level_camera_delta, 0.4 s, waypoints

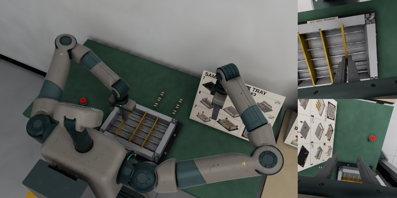R 269 1128 728, 0 100 0, -44 0 -90, 60. L -172 1357 844, -1 100 -1, -89 0 45, 5. Base. Camera 1455, -3 81 58, 100 3 0

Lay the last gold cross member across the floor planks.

R500500500 L500508500499500500495 B500500500
